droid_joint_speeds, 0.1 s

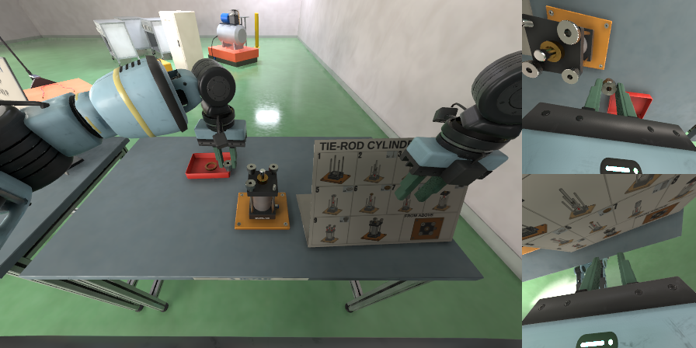R joints 124 65 -80 120 101 -103 -119, 417 -309 220, 0 1 -100, -9 -100 -1, 30. L joints 121 22 -86 84 93 -96 60, 555 95 182, 2 0 -100, 4 100 0, 25. Torso joints 414. Base. Head 0 45. Camera 191 1 502, 71 0 -71, 0 -100 0

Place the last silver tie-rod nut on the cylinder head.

[-0.03, 0.00, -0.02, 0.00, -0.02, 0.02, -0.01, 0.73, 0.22, -0.29, 0.08, 0.30, 0.10, -0.15, 1.78, 0.83, 0.009, 0.000, 0.000, 0.00, 0.00, 0.00]
